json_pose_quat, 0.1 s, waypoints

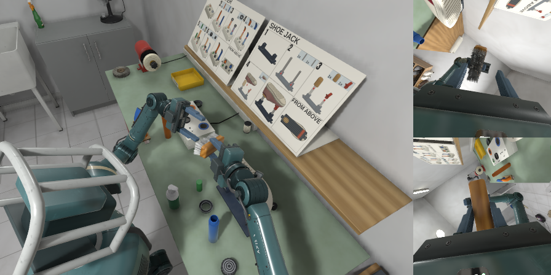R 424 121 1189, 2 97 -25, -31 -23 -92, 36. L 420 217 1187, 35 -94 1, 38 15 91, 65. Base. Camera 189 -309 1749, 31 62 -72, 90 -44 0
{"right": {"position": [0.424, 0.121, 1.189], "rotation": [0.606, -0.780, 0.129, 0.090], "gripper": 0.036}, "left": {"position": [0.420, 0.217, 1.187], "rotation": [0.710, 0.651, 0.266, -0.021], "gripper": 0.065}, "base": [0.000, 0.000, 0.000]}

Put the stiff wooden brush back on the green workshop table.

{"right": {"position": [0.416, 0.118, 1.198], "rotation": [0.636, -0.747, 0.148, 0.128], "gripper": 0.026}, "left": {"position": [0.420, 0.218, 1.187], "rotation": [0.710, 0.653, 0.262, -0.019]}, "base": [0.000, -0.001, 0.000]}
